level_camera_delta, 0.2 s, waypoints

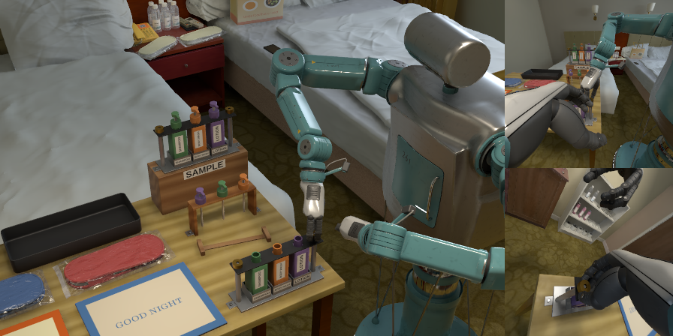R 149 1082 1280, -1 100 0, -14 0 -99, 15, tips 13 31 124, 24 63 125, 5 60 124. L 252 971 1131, 38 77 52, 80 1 -59, 58, tips 15 -10 124, 24 -83 125, 7 -83 125. Base. Camera 1220, -1 56 83, 100 1 0

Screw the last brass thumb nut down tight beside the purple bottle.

R500500498499540500485t505523491i498488496m500494497 L500500500500500500501t500500500i500500500m500500500 B500500500
